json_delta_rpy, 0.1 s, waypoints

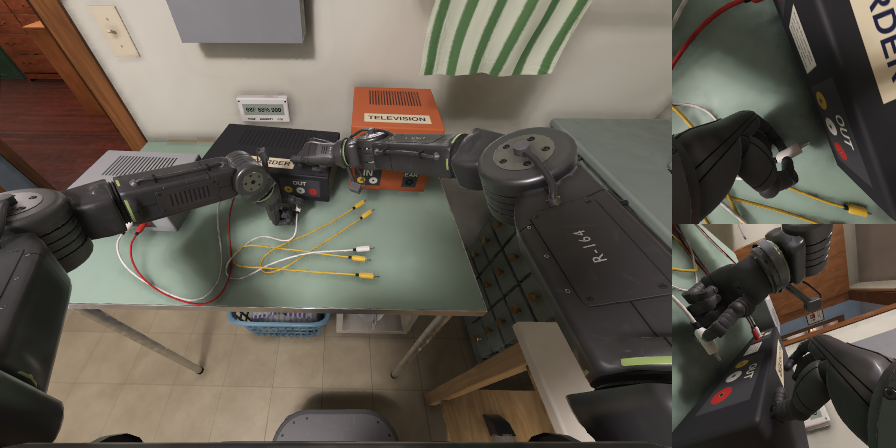R 672 77 104, 48 39 -78, -4 90 43, 14, tips 13 20 89, 14 58 91, 5 37 62, -8 34 55, -18 33 50. L 590 90 33, 27 -81 -52, -3 -55 84, 3, tips 15 -28 90, 15 -48 91, 5 -38 52, -9 -36 47, -18 -35 43. Base. Head 0 50. Camera 128 1 529, 64 0 -77, 0 -100 0

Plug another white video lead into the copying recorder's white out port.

{"right": {"position": {"x": -5.6, "y": 0.6, "z": 11.4}, "rotation": {"roll": 1.4, "pitch": 0.6, "yaw": -0.4}, "grip": 0.27, "thumb": {"thumb_x": 11.4, "thumb_y": -8.7, "thumb_z": 0.7}, "index": {"index_x": 0.0, "index_y": -0.1, "index_z": 0.0}, "middle": {"middle_x": 0.0, "middle_y": 0.1, "middle_z": 0.2}, "ring": {"ring_x": -0.1, "ring_y": -0.1, "ring_z": -0.6}, "little": {"little_x": 0.3, "little_y": 0.0, "little_z": -0.6}}, "left": {"position": {"x": 0.8, "y": 0.2, "z": -0.4}, "rotation": {"roll": 0.1, "pitch": 0.0, "yaw": -0.4}, "grip": 0.00, "thumb": {"thumb_x": 0.4, "thumb_y": -6.6, "thumb_z": -3.1}, "index": {"index_x": 1.4, "index_y": 7.6, "index_z": -4.3}, "middle": {"middle_x": 0.0, "middle_y": 1.0, "middle_z": 0.8}, "ring": {"ring_x": 0.3, "ring_y": 0.2, "ring_z": 0.0}, "little": {"little_x": 0.6, "little_y": 1.0, "little_z": 1.0}}, "base": {"forward": -0.1, "left": 0.2, "turn_left": 0.0}, "head": {"pan": 0.1, "tilt": 0.0}}
